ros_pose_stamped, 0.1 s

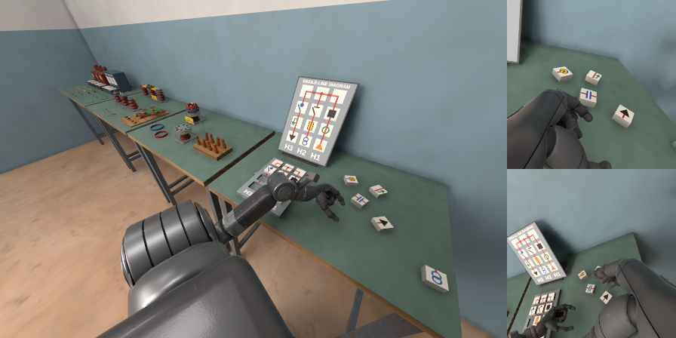R 460 -61 372, -22 87 -45, 97 14 -20, 96, tips 15 -12 123, 21 106 124, 4 106 125, -13 107 122, -28 104 102. L 464 214 77, 29 -76 -58, -93 -36 0, 39, tips 15 -9 124, 15 -84 125, 6 -43 74, -10 -40 66, -21 -39 60. Base. Head 57 39. Camera 56 72 547, 40 65 -64, 84 -54 -3
right_pose: {position: {x: 0.4602, y: -0.0613, z: 0.3725}, orientation: {x: -0.597, y: -0.608, z: -0.273, w: 0.447}}
right_gripper: {position: 0.0960}
right_thumb: {thumb_x: 0.0149, thumb_y: -0.0120, thumb_z: 0.1231}
right_index: {index_x: 0.0211, index_y: 0.1057, index_z: 0.1242}
right_middle: {middle_x: 0.0039, middle_y: 0.1063, middle_z: 0.1253}
right_ring: {ring_x: -0.0125, ring_y: 0.1067, ring_z: 0.1216}
right_little: {little_x: -0.0282, little_y: 0.1044, little_z: 0.1022}
left_pose: {position: {x: 0.4641, y: 0.2140, z: 0.0767}, orientation: {x: 0.733, y: -0.501, z: 0.380, w: 0.262}}
left_gripper: {position: 0.0394}
left_thumb: {thumb_x: 0.0150, thumb_y: -0.0093, thumb_z: 0.1243}
left_index: {index_x: 0.0151, index_y: -0.0840, index_z: 0.1254}
left_middle: {middle_x: 0.0061, middle_y: -0.0434, middle_z: 0.0739}
left_ring: {ring_x: -0.0098, ring_y: -0.0400, ring_z: 0.0660}
left_little: {little_x: -0.0215, little_y: -0.0393, little_z: 0.0596}
base: {forward: 0.0000, left: 0.0000, turn_left: 0.000}
head: {pan: 0.999, tilt: 0.679}

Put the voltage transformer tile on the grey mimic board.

right_pose: {position: {x: 0.4602, y: -0.0617, z: 0.3725}, orientation: {x: -0.597, y: -0.608, z: -0.273, w: 0.447}}
left_pose: {position: {x: 0.4782, y: 0.1544, z: 0.0766}, orientation: {x: 0.737, y: -0.498, z: 0.378, w: 0.257}}
left_gripper: {position: 0.0397}
left_thumb: {thumb_x: 0.0152, thumb_y: -0.0092, thumb_z: 0.1242}
left_index: {index_x: 0.0152, index_y: -0.0842, index_z: 0.1254}
left_middle: {middle_x: 0.0061, middle_y: -0.0434, middle_z: 0.0741}
left_ring: {ring_x: -0.0098, ring_y: -0.0400, ring_z: 0.0662}
left_little: {little_x: -0.0213, little_y: -0.0394, little_z: 0.0595}
base: {forward: 0.0000, left: -0.0001, turn_left: 0.000}
head: {pan: 0.997, tilt: 0.679}
